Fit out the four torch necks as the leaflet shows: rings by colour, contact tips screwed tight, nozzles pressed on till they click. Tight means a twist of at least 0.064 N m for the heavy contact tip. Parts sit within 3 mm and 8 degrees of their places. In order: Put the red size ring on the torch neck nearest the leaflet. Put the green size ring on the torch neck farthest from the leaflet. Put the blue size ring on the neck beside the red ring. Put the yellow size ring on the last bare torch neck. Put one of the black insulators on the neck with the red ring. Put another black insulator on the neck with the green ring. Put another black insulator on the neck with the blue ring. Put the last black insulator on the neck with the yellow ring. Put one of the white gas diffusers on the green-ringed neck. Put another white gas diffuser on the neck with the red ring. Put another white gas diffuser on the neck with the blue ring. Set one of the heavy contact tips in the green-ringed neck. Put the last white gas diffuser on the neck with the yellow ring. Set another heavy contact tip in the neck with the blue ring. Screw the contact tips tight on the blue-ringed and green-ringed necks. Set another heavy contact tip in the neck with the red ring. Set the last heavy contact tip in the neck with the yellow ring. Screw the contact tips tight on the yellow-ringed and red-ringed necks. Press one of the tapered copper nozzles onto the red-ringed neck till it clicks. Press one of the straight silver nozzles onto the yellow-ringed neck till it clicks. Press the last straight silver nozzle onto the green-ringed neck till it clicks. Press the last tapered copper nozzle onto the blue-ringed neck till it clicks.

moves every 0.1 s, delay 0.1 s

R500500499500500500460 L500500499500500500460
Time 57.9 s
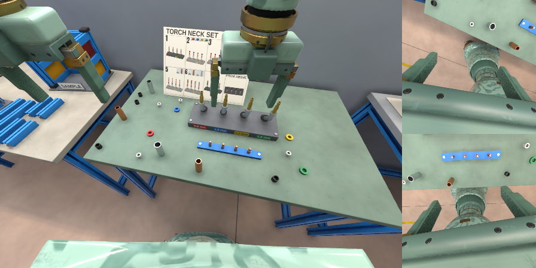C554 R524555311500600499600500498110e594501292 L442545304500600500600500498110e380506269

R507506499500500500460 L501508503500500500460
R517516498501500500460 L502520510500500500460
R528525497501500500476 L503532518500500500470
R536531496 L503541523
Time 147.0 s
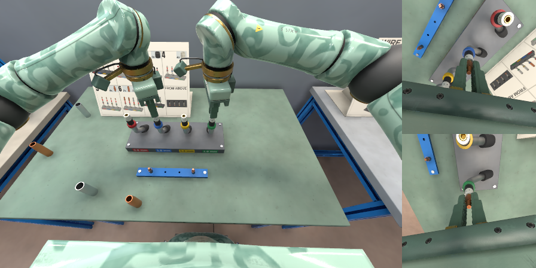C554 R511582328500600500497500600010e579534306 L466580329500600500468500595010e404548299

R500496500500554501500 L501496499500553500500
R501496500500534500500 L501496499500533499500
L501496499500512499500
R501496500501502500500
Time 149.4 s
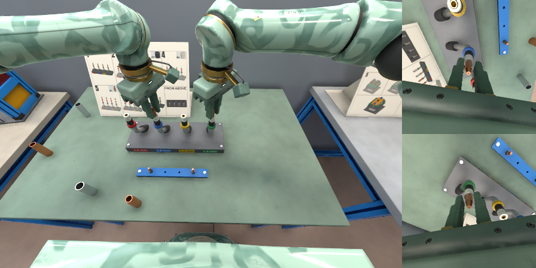C554 R511582329500600500439500420019e579521305 L466580329500600500466500406019e401524297

R500499499500441500500 L500499500500441500500
R500500499500441500500 L500499499500442500500
R500500500500442500500 L500499499500442500500
R500499500500442500500 L500499499500442500500
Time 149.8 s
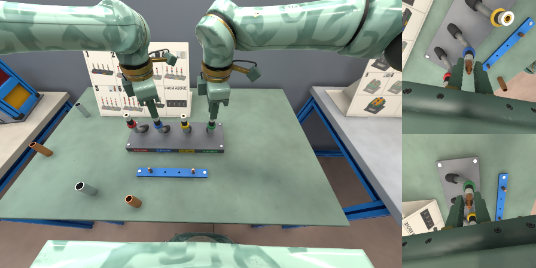C554 R511582329500600500522500402019e578517304 L466580329500600500550500413019e402516296

R500499499500441500500 L500499500501442500500
R500499499500441500500 L500499500501441500500
R500499499501446500500 L500499499500445500500
R500500499500466500500 L500499499500466499500
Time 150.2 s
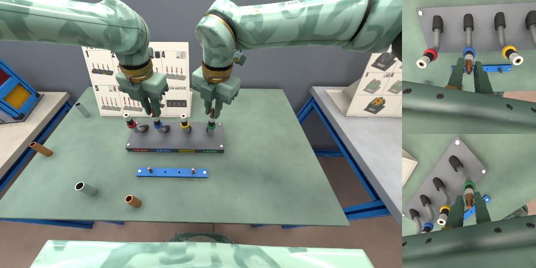C554 R511582329500600500589500454019e577515303 L466581329500600500599501483019e405508294

R501500500500491499481 L500499500500492499481
R500499500500522500500 L500499500500523500500
R500499500500547500500 L500500499500546500500
R500499499500557500500 L500500499500557500500
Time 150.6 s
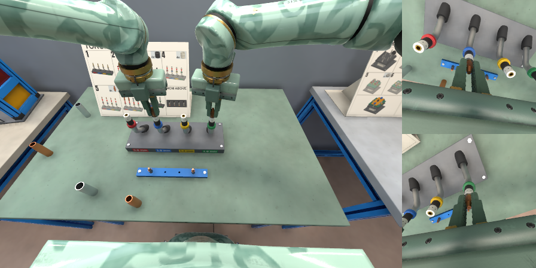C554 R511582329500600500595500469010e577514303 L466580329500600500600500499011e405507294

R500499500500559500500 L500500499500559500500
R500499500500559501500e503510502 L500500499500559500500
R500499500501559501500 L500500499500559500500
R500499500501558500500 L500500499500558500500
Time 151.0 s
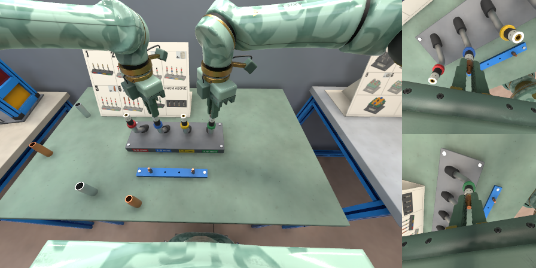C554 R511582329500600500539499408010e578517304 L466581329500600500564500423010e402515295

R500499500500558500500 L500500499500558500500
R500499500501559501500 L500500499500559500500
R500499500501559501500 L501500499500559500500
R500499500500558500500 L501500499500558500500
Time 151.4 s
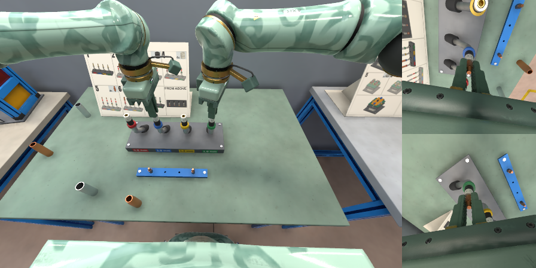C554 R511582329500600500454500411010e578520305 L466581329500600500482500402010e401523297

R500499501500558500500 L501500499500558500500
R500499501501559501500 L500500499500558500500
R500499501501559500500 L501500499500559500500
R500499501500559500500 L501500499500559500500
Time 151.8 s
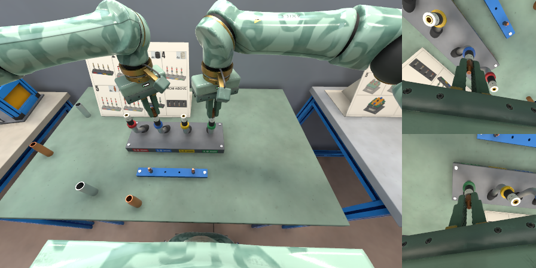C554 R511582329500600500403500478010e579524305 L466581329500600500414500450010e401531298

R500499501501559500500 L501500499499558500500
R501499501501558500500e500515502 L501500499499558500500
R501499501500558501500 L501500498500559500500
R501499501500559501500 L501500498500559500500
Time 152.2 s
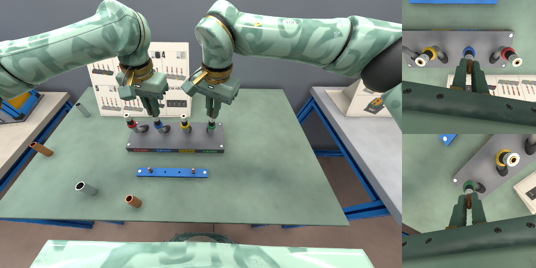C554 R511582329500600500420501560010e579529306 L466581329500600500406500534010e402538298

R501499501501559500500 L501500498499558500500
R501499501501559500500 L501500498499558500500e506521501
R501499501500559500500 L501500498499559500500
R501499500500558500500 L501500498499559500500
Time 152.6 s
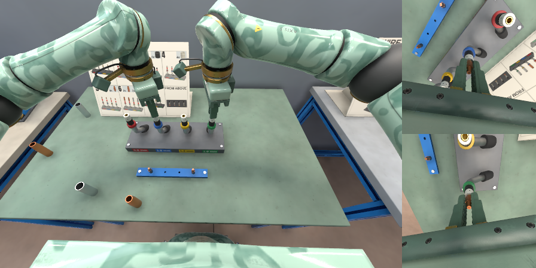C554 R511582328500600500495500600010e579534306 L466580329500600500465500594010e404546299

R501499500501554500500 L501500498499554500500
R501499500501535500500 L501500498499534500500
L501499498500513500500
hold
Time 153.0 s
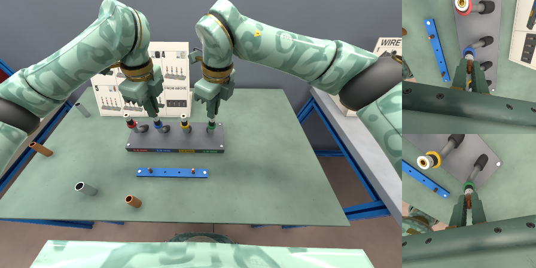C554 R511582329500600500563500578010e578539306 L466580329500600500537500593010e406552299

hold
R501499500500476500510 L501500498500475500510e498496500
R501499500500451500509 L501500498500451499509
R501499499501441500500 L501499499500441500500
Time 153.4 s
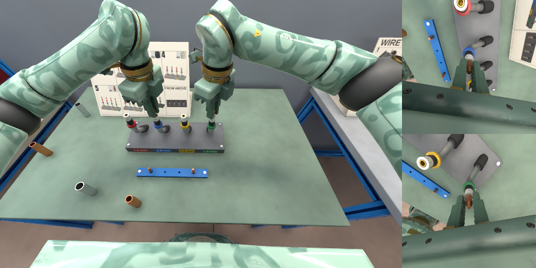C554 R511582329500600500554500584020e578538306 L466581329500600500527500596020e406552299

R500499499501441500500 L500499500500441500500
R500499499500442500500 L500499500500441500500
R500499500500442500500 L499499499501441500500
R500499500500441500500 L500499499501441500500e495484498
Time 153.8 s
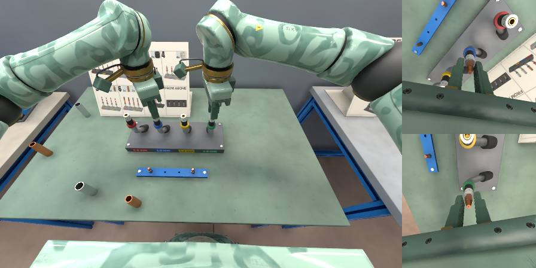C554 R511582329500600500470500595019e579532306 L466581329499600500443500582019e403543299

R500499499501441499500 L500499499501442499500
R499499499501442500500 L500499500501442500500
R499499499500442500500 L500499500500442500500
R500500500500441500500 L500499500500442500500
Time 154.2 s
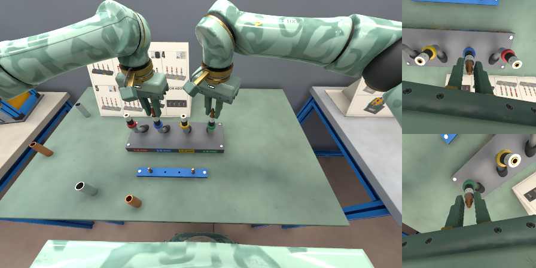C554 R511582329500600500408500538019e579526306 L466581329500600500400500509019e401536298

R500500500500441500500 L500499500500441500500
R500499499500442500500 L500499499501441500500
R500499499500442500500 L500499499501442500500
R500499499501441500500e500495499 L500499499500442500500
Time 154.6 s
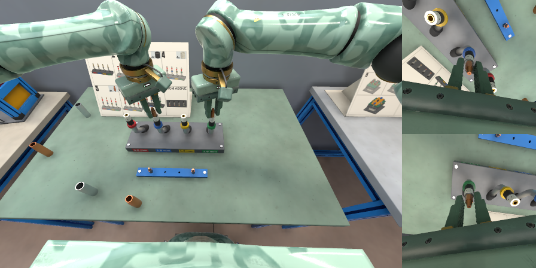C554 R511582329500600500411500454019e579522305 L466581329500600500430500429019e401528297

R500499499501441500500 L500499500500442500500
R500499500500442500500 L500499500500442500500
R500499500500442499500 L500499499500442500500
R500500499500441499500 L500499499500441500500
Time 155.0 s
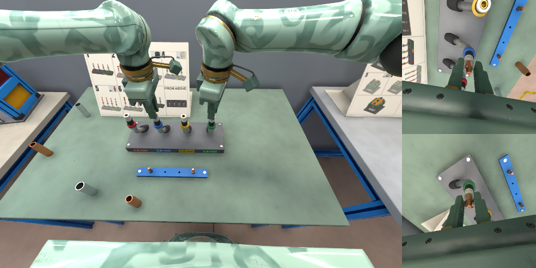C554 R511582329500600500479500402019e578519304 L466581329500600500508500400019e402520296

R500500499500441500500 L500499499501441500500
R501499500500442500500 L500499500501442500500
R501499500500442500500 L500499500500442499500
R500499499500441500500 L500499499500442499500
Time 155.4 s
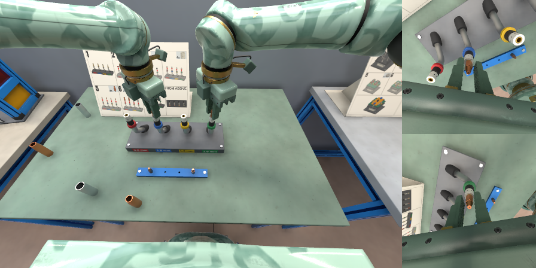C554 R511582329500600500561500421019e578516304 L466581329499600500582501443019e403512295

R500499499500445500500 L499499499500446500500
R500500499500466499500 L500499499500466500500
R500500500500492499481 L500499500500491500481
R500499500500522500500 L500500500500522500500
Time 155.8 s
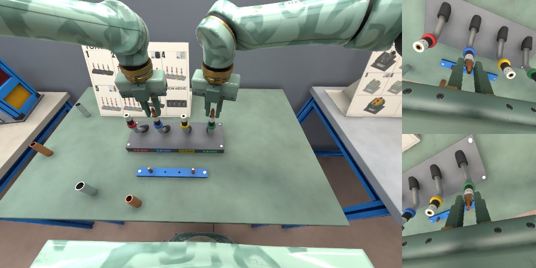C554 R511582329500600500598500482019e577514303 L466581329500600500599500511019e405506294

R500499499500546501500 L500499499500546500500
R500499500500557501500 L500500499500557500500
R500499500500559500500 L500500499500560500500
R500499500500559500500 L500500499500559500500
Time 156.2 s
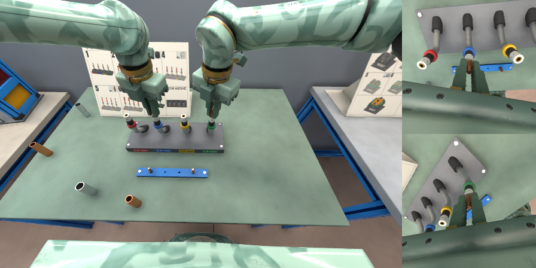C554 R511582329500600500574500433010e577515303 L466581329500600500591500458010e403511295

R500499500500559501500e503510502 L501500499500559500500
R500499500500559501500 L501500499500558500500
R500499500501558501500 L501500499500558500500
R500499500501558501500 L501500499499559500500
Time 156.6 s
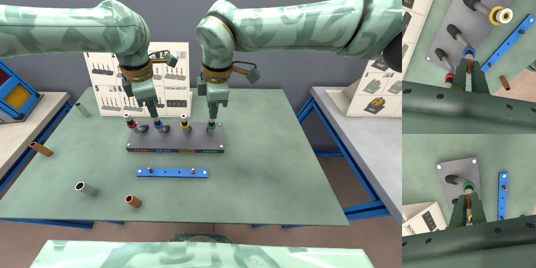C554 R511582329500600499496499400010e578518304 L466581329500600500526500403010e401520296

R500499500500559501500 L501500499499559500500
R500499500500559500500 L501500499500558500500
R500499500501559500500 L501500499500558500500
R500499501501558500500 L501500499500559500500
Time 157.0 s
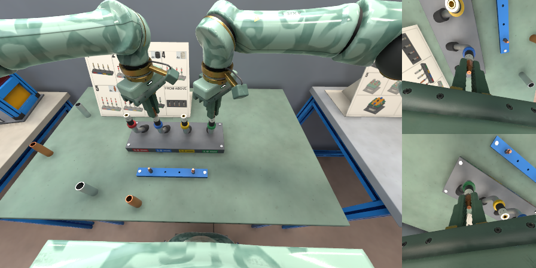C554 R511583329500600499421500439010e579522305 L466581329500600500443500418010e401527297

R500499501501558500500 L501500498500559500500
R500499501501559500500 L501500498499558500500
R500499501501559501500e501514502 L501500498499558500500
R501499501501559501500 L501500498499559500500
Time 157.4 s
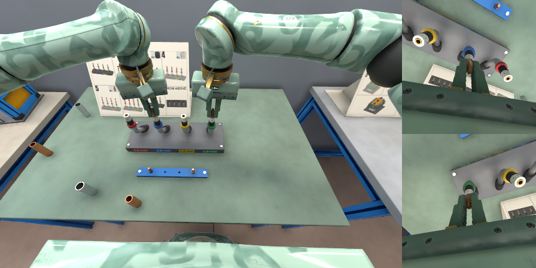C554 R511583329500600499402500521010e579525305 L466581329500600500400500491010e401535298

R501499501500559500500 L501500498499559500500
R501499501500558500500 L501500498499559500500
R501499501501558500500 L501500498499559500500
R501499501501559500500 L501500498499558500500
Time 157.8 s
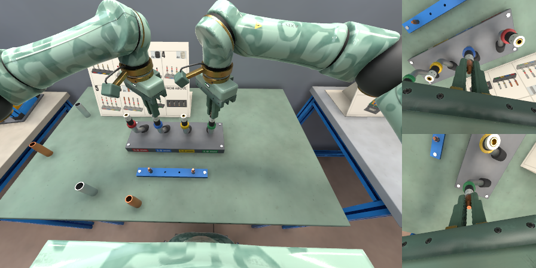C554 R511582328500600499453501588010e579531306 L466581329500600500429500571010e402542298

R501499500501559500500 L501500498499558500500
R501499500500559501500 L501500498499559500500e508521500
R501499500500555501500 L501500498499555500500
R501499500501534500500 L501500498500534500500
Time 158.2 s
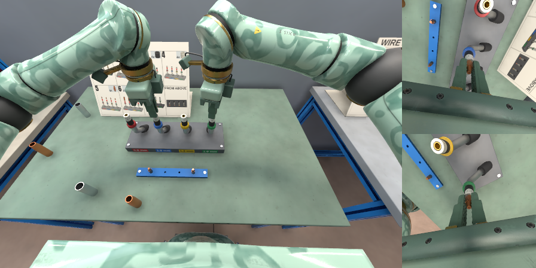C554 R511582328500600499538500593010e579536306 L466581329500600500509500600010e405550299

R501499500501512500500 L501500498500512500500
R501499500500502500500
hold
hold
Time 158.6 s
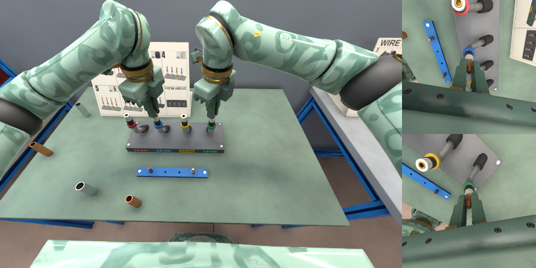C554 R511583329500600500564500577010e578538306 L466581329500600501538500592010e406553299

R501499500501475500510 L501500498500476500510
R501499500501451500509 L501500498500451500509
R501499499500441500500 L500499499500441500500
R500499499500441499500 L500499500500441499500e493484499
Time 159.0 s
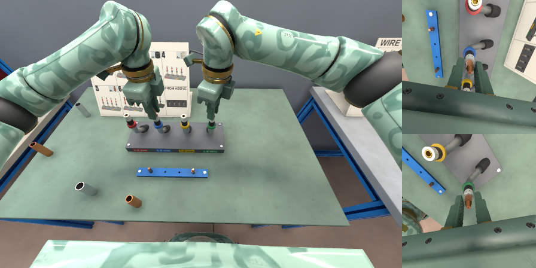C554 R511583329500600500534500594019e579536306 L466581329499600500505500600019e405550299

R499499500500441499500 L500499500501441499500
R499499499500441500500 L499499499501441500500
R500499499500442500500e501492499 L500499499500442500500
R501499499500442500500 L500499499500442500500
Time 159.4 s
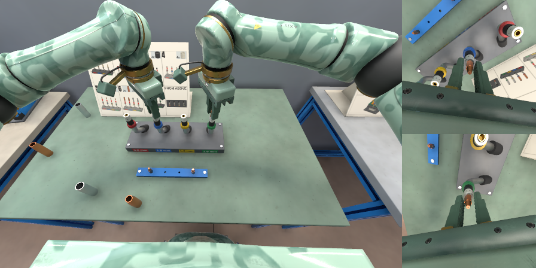C554 R511582329500600500449500586019e579530306 L466581329500600500426500567019e402542298

R500499500500441500500 L500499500500442500500
R500499500501441500500 L500499500501442500500
R500500499501442500500 L500499500501441500500
R500499499500442500500 L500499499500441500500
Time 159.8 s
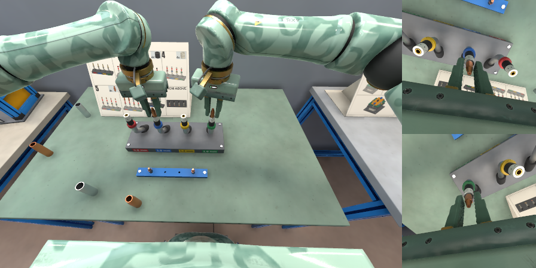C554 R511582329500600500404500527019e579526305 L466581329500600500400500498019e401533298

R500499499500441499500 L500499499500442500500
R500499499500441500500 L500499500500442500500
R500499499500442500500 L500499500500442500500
R500500500500442500500 L500499499500442500500
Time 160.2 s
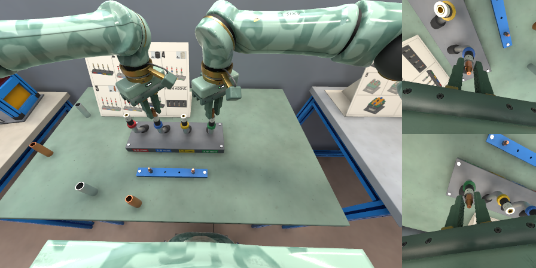C554 R511582329500600500417500444019e579521305 L466581329500600500437500422019e401526297

R500500500500441500500 L500499499501442500500
R500499499500441500500 L500499499501441500500
R500499499500442500500 L500499499500441500500
R500499499500442500500 L500499500500442500500
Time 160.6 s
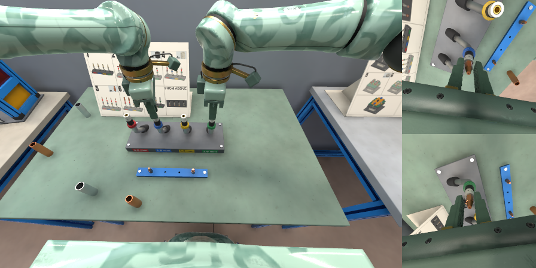C554 R511583329500600500501500400019e578518304 L466581329500600500530501405019e402518296

R500499500500442500500 L500499500500442500500
R500500500500441500500 L500499499500442500500
R500499500501441500500 L500499499500442500500
R500499499500446500500 L500499500500446500500
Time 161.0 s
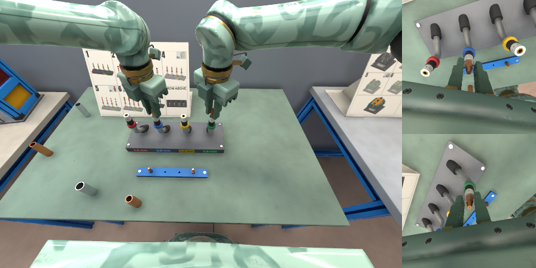C554 R511583329500600500577500436019e577515303 L466581329499600500592500462019e404510295

R501499499500466499500 L500499500501465499500
R500500499500491500481 L500499499501491499481
R500500499500522500500 L500499499500523500500
R500500499500547500500 L500500500500547500500
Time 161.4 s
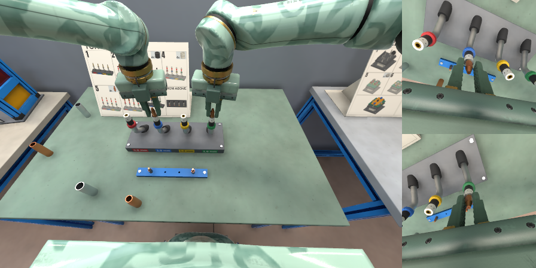C554 R511582329500600500598500481011e577514303 L466581329500600500599500511014e406506294

R500500499500557500500e502509502 L500500500500557500500
R500500499500559501500 L500500500500559500500
R500500499500559501500 L500500500500559500500
R500500500500559501500 L501500499500559500500
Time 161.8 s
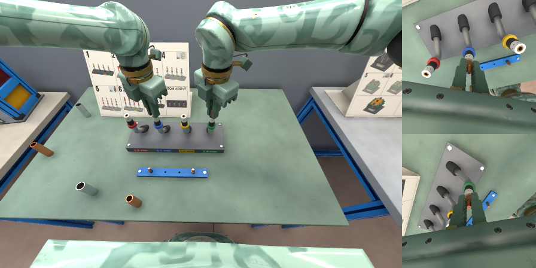C554 R511583329500600500558500418010e578517304 L466581329500600500580500439010e403513295

R500500500500558500500 L501500499500559500500
R500500500500558500500 L501500499500559500500
R500500500501559500500 L501500499500559500500
R500500500501559501500 L501500499500558500500
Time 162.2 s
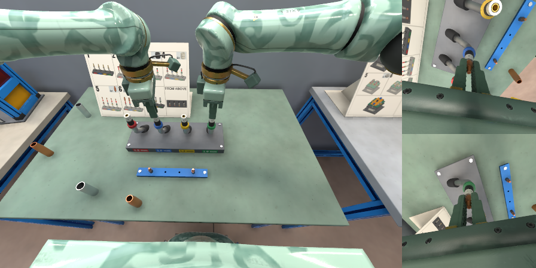C554 R511583329500600499475500403010e578520304 L466581329500600500504500400010e401521297

R500500500501559501500 L501500499499558500500
R500500501500559500500 L501500499499559500500
R500500501500558500500 L501500498500559500500
R500500501501558500500 L501500498500559500500
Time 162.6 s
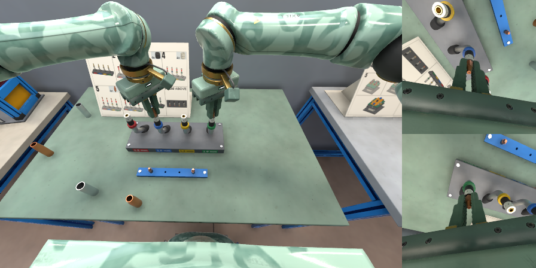C554 R511583329500600500409500458010e579523305 L466581330500600500426500432010e401529298

R500500501501559500500 L501500498499559500500
R500500501501559500500 L501500498499558500500
R501499501501559501500 L501500498499558500500
R501499501501559501500 L501500498499559500500
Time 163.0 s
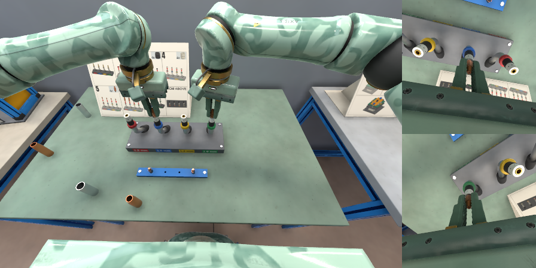C554 R511583329500600500409501542010e579527306 L466582330500600500401500513010e401536298

R501499501500558500500e500515502 L501500498499559500500e504522502
R501499501500558500500 L501500498499559500500
R501499501500559500500 L500500498499559500500
R501499501501559500500 L501500498500558500500
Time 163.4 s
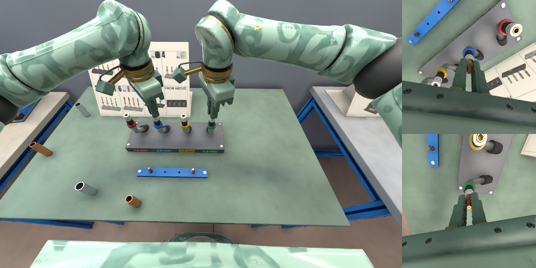C554 R511582328500600500473501596010e579532306 L466581329500600500446500584010e403544298

R501499500501559500500 L501500498499558500500
R501499500500555501500 L501500498499555500500e508519500
R501499500500535501500 L501500498500535500500
hold
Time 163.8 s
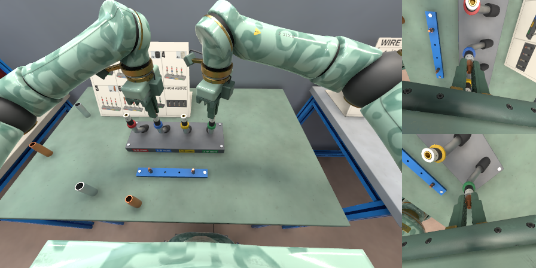C554 R511583329500600500555500584010e579537306 L466581329500600500528500596010e406552299

hold
hold
R501499500501476500510 L501500499500476500510
R501499500501451500509 L500500499500451500509
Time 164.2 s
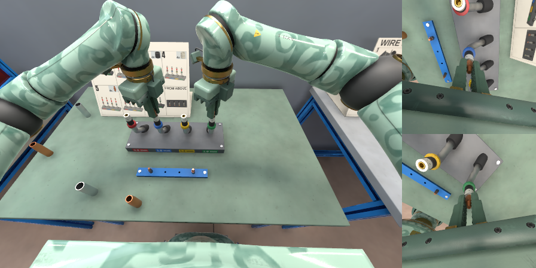C554 R511583329500600500564500577010e579538306 L466581329500600501539500592010e406553299

R501499500500441500500 L500500499500441500500
R500500499500441500500 L500500498500440500500
R500499500500441500500 L500500498500440500500e494483499
R500499499500441500500 L500499500500441500500
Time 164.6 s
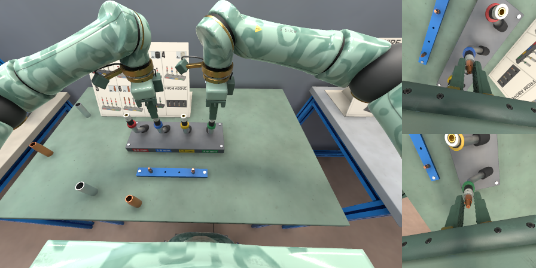C554 R511583329500600500491500600019e579533306 L466581329500600500462500593019e403545299

R500499499501441500500 L500499500500442500500
R500499499501442500500 L500499500501441500500
R500499500500442499500 L500499499501441500500
R500499500500441499500 L500499499500442500500
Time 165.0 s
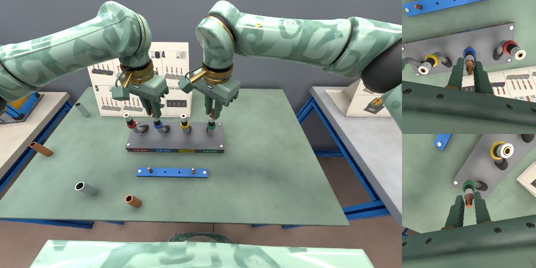C554 R511583329500600500418500557019e579527306 L466581329500600500405500530019e401538298

R500499499500441500500 L500499500500442500500
R500500499500442500500 L500499500501442500500
R500500499500442500500 L500499499501442500500
R500499499500441500500 L500499499500441500500
